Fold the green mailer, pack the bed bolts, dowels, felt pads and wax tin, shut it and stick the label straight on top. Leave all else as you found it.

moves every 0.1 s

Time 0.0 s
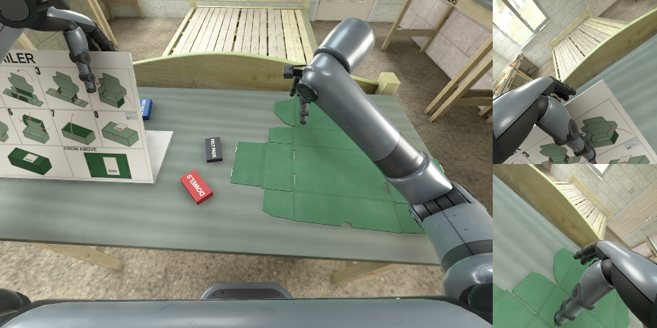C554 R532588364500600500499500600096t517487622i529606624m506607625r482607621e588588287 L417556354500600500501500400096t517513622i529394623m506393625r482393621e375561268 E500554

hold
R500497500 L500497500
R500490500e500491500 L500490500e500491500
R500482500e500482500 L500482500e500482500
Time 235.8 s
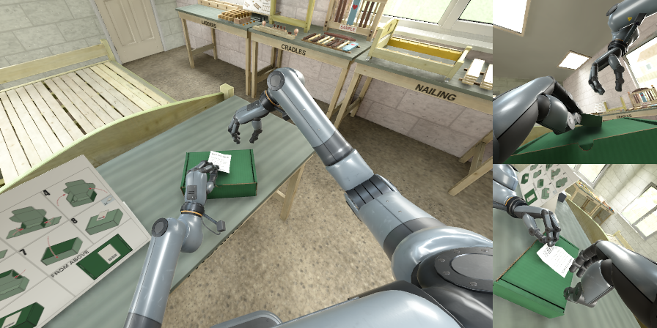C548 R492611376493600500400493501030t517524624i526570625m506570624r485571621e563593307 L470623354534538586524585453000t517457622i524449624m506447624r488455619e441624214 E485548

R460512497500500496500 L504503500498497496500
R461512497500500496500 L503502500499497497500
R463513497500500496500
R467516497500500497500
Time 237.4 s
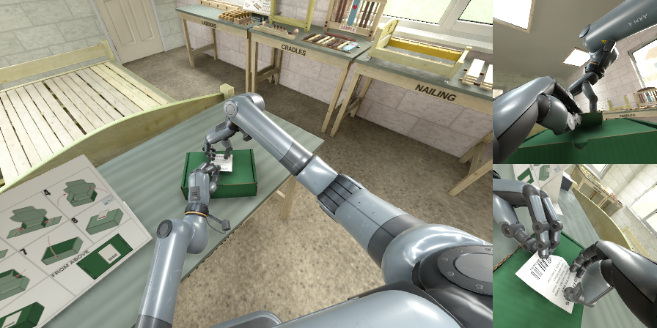C548 R471629374500600501400500500029t517524624i526570625m506569624r485571621e549595308 L471624354533538587529583453000t516458622i524447625m506447624r488455619e449623213 E485548

R502505500m500503502 Lt500502500i500498500m500498500r500497500
Ri500499500 Lt501502500i500498500m500497500r500497500
Ri500499500m500503502 Lt501506500i501493500m500494500r499492501
Rm500504502 Lt501510501i501492500m500494501r499491500
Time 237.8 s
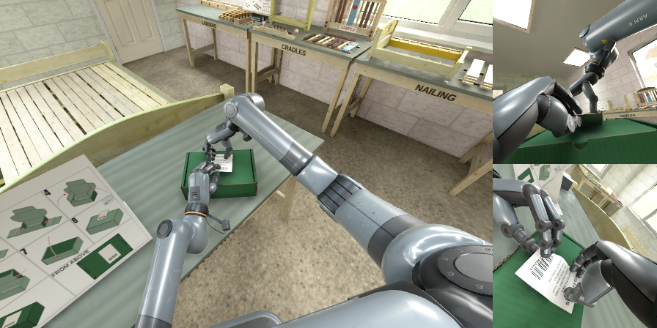C548 R471629374500600501400500500029t517524624i526570625m506569624r485571621e549595308 L471624354533538587529583453004t516463622i524443625m506442624r487449620e448623213 E485548

Lt502511502m500495501r499488501
R501505500 Lt502510501r499491501
Lt502507501
hold
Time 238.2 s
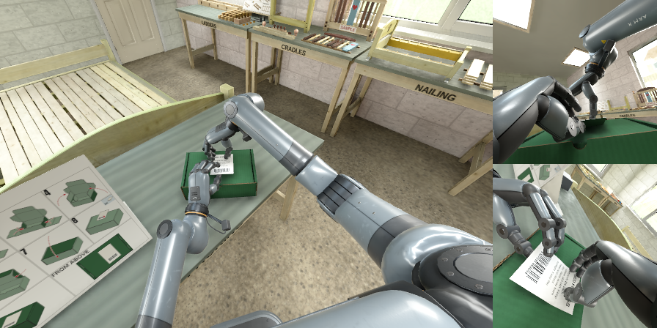C548 R471629374500600501400500501030t517523623i526570625m506570625r485571621e549595308 L471624354533538587528583453019t517474624i525438625m506438625r486438621e448623213 E485548

hold
Rm500504501 L500500498t501500500
L500500496t500499500
L500500491t500497500
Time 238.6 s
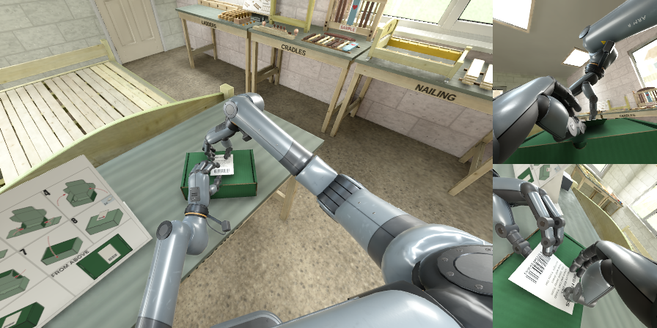C548 R471629374500600501400500501030t518524623i526570625m506570625r485571621e549595308 L471624353532538587528583453020t517474624i525438625m506438625r486438621e449623212 E485548

L500500487t500497500
L500499482t501497500
L500498476t501497500e494497477
L497495466t501497499e492494466
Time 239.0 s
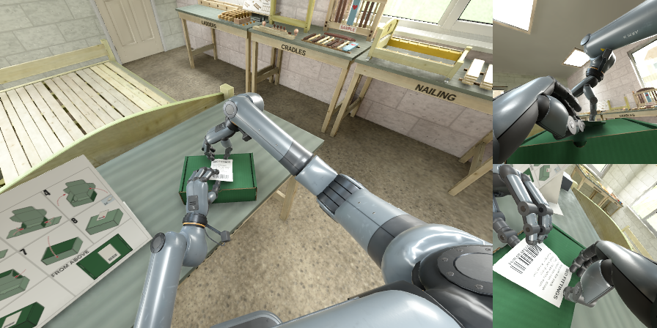C548 R471629374500600501400500501030t518524623i526570624m506572625r485571621e548595308 L471623345532538587529583453016t517471624i525438625m506438625r486438621e449622205 E485548

Rt498499500m500501500 L492493456
L488491453t500498500
Rm500500501 L487490456
R501505501499500500500 L490492471
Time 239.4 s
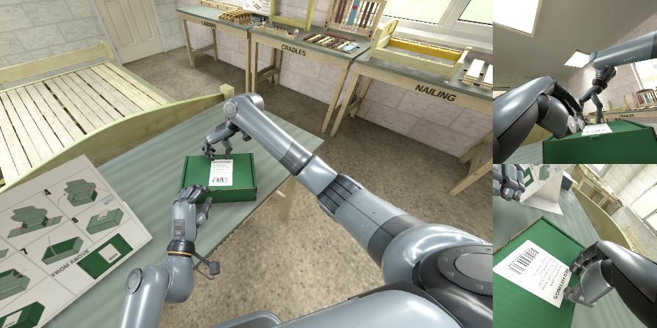C548 R471629374500600501400500501030t517524623i526570625m506572625r485571621e549595309 L467619325533538586529583452014t517469624i525438625m506438625r486438621e448616186 E485548

Rt498498501 L495497488
Rm500499500
R502506501
hold
hold
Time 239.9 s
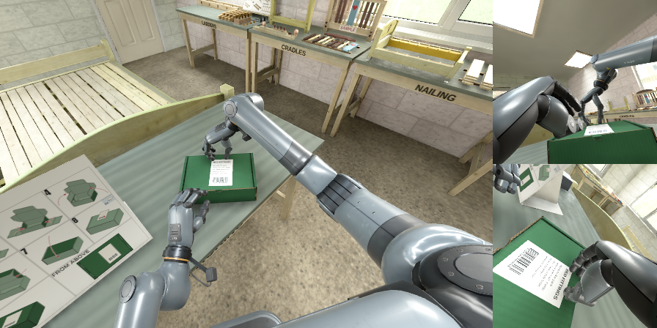C548 R471629374500600500400500501030t517524624i526570625m506571625r485571621e548594309 L466619324533538587529583453014t517468624i525438625m506438625r486438621e448614183 E485548

Rt498498500
Rm500499500 L500501502
hold
L500501502
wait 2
R502499501t497494500i500503500m500502499r500503500
R503492497
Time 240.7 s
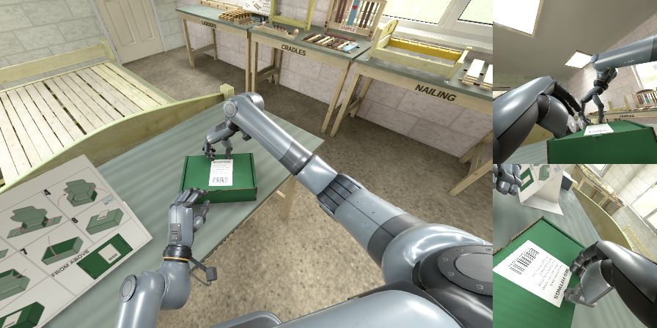C548 R471628374501600500400501501034t515521624i526571625m506571624r485572621e549594308 L466619324533538587529583453014t517468624i525438625m506438625r486438621e449614183 E485548

R505488479t499495500m500503500
R508490461t502500500m500501500
R507500461t502502500
R504510473
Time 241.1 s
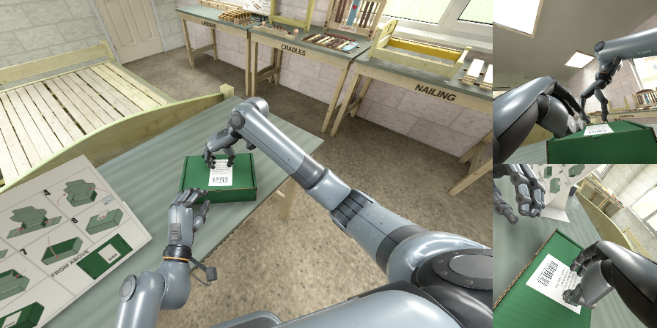C548 R474626361500600501400500501037t516520624i526573625m506573624r485573621e556600303 L466619324533538587529583453014t517468624i525438625m506438625r486438621e448615183 E485548

R500515487
R499514497
R500508499
R501506499t500501500
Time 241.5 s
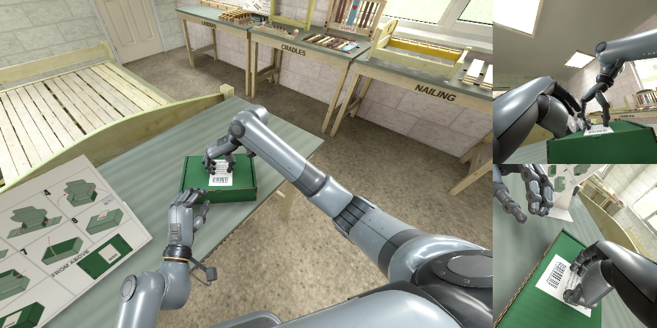C548 R474629359500600501400500501036t516520623i526573625m506573624r485574621e557603300 L466619324533538587529583453014t517468624i525438625m506438625r486438621e448614183 E485548

R500499500t501501500
R500492498
R501487488
R502489477
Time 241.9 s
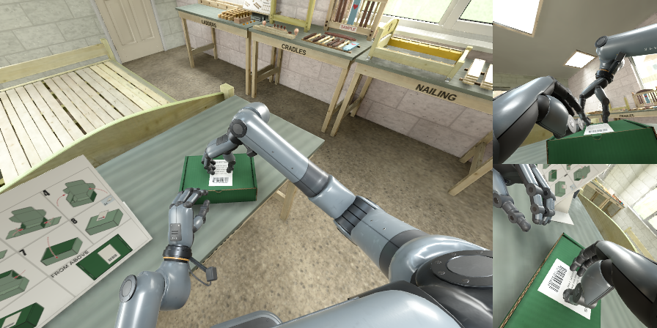C548 R474626356500600500400500501036t517520624i526573625m506573624r485574621e559603299 L466619324533538586529583452014t517468624i525438625m506438625r486438621e449614182 E485548

R502500477
R501510485
R501515493
R500514498
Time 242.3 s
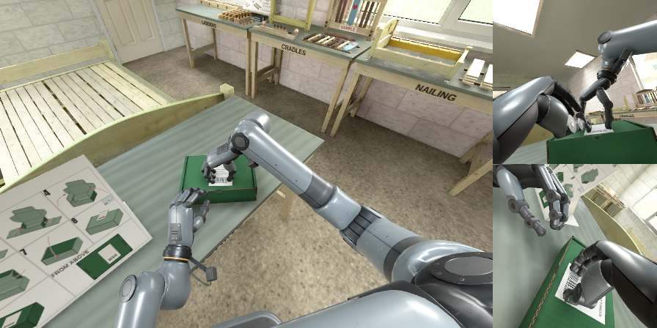C548 R475629349500600500400500501036t517520623i526573625m506573624r485574621e561606295 L466619324533538586529583453014t517468624i525438625m506438625r486438621e448614183 E485548

R500508500
R500507500
hold
Rm500501501
R500504501t501497500i500504500m500505501r500503500 Lt500502500i500498500m500498500r500497500
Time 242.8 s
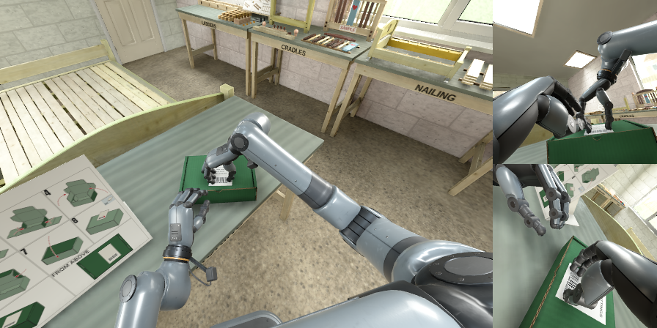C548 R474629349500600500400500501036t516520623i526573624m506573624r485574621e561606295 L466619324533538587529583453014t517468624i525438625m506438625r486438621e449614183 E485548

R501489501t501490500i501511500m500512501r499509500 Lt500508500i501492500m500492500r499492500
R503473501t501485500i501515500m500515501r499511500e499496505 Lt500513500i501487500m500487500r499487500
R511463502500502502500t500490500i501509500m500510500 Lt500517500i502484500m500484500r499486500
R521465503500503502500t499497500i500502500m500503499 Lt500516500i501485500m500485500r499488501
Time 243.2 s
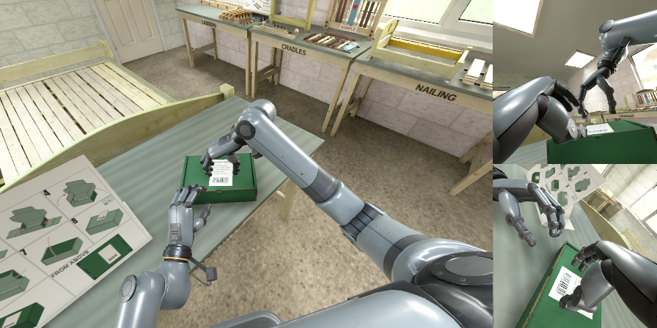C548 R478618350499600500400499503062t517507623i527586625m506587625r484585621e562604296 L466619324533538586529583453045t517484624i526423625m506423625r485423621e449614183 E485548

R529470504500504503500m500499499 Li501490500m500490500r499490500
R533474506500504503500
R534476507500504503500m500499500
R532478506500504503500
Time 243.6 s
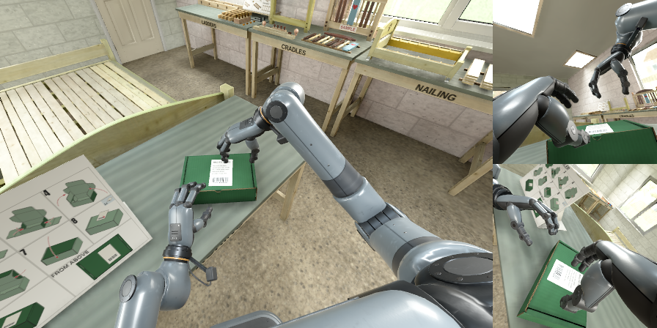C548 R491607352494600501401494508060t516508623i527585625m506585624r484585621e569603295 L466619324533538586529583453060t517491624i527415625m506415625r484415621e448614183 E485548

R520487503
hold
R500500500
hold
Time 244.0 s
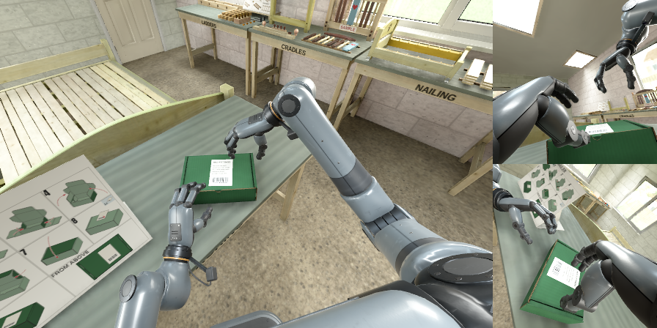C548 R495605353493600501401493510060t516508623i527585625m506585624r484585621e572602294 L466619324533538586529583453060t517492624i527415625m506415625r484415621e449614183 E485548

hold
hold
L500499499
L500499499
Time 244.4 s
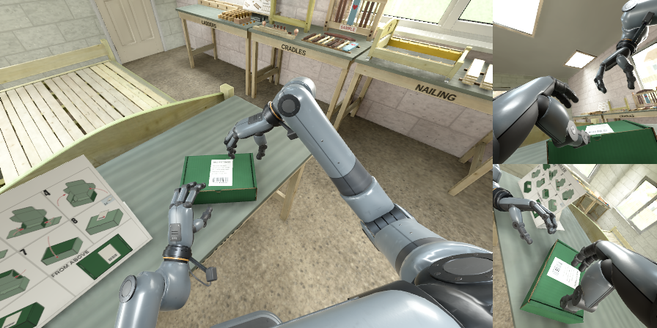C548 R495605353493600501401493510060t516508623i527585625m506585624r484585621e572602294 L466619324533538587529583453060t517492624i527415625m506415625r484415621e448614183 E485548

L500500499
hold
hold
hold
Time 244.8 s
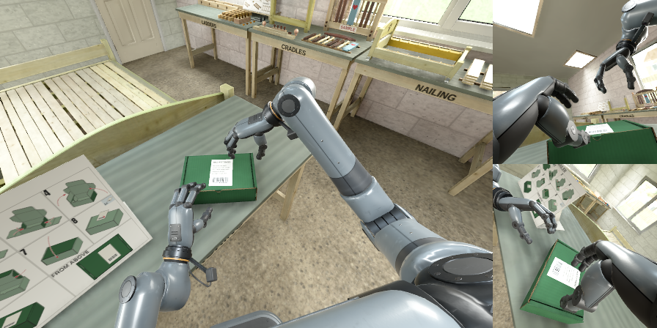C548 R495605353493600501401493510060t516508623i527585625m506585624r484585621e572602294 L466619324533538586529583453060t517492624i527415625m506415625r484415621e449614182 E485548

hold
hold
hold
hold
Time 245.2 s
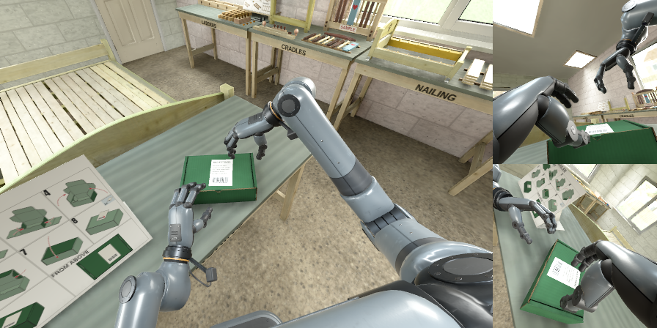C548 R495605353493600501401493510060t516508623i527585625m506585624r484585621e572602294 L466619324533538586529583453060t517492624i527415625m506415625r484415621e449614182 E485548

hold
hold
hold
hold
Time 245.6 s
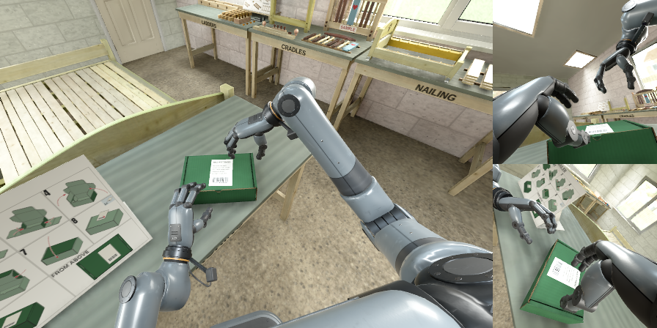C548 R495605353493600501401493510060t516508623i527585625m506585624r484585621e572602294 L466619324533538586529583453060t517492624i527415625m506415625r484415621e449614182 E485548

done
